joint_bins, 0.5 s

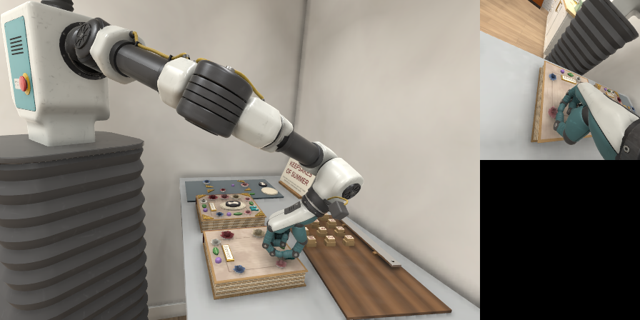R joints -20 74 75 107 -93 -137, 181 -572 52, 0 1 -100, -43 90 0, 0, tips 17 39 106, 20 52 107, 6 43 68, -10 40 60, -21 40 55. Torso joints 462. Base. Camera -304 -778 398, 80 56 -23, 58 -81 5

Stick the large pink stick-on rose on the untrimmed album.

205 83 120 90 116 221 66 127 117 128 126 141 128 128 128 132 128 129 131 127 128 130 128 128 128 128
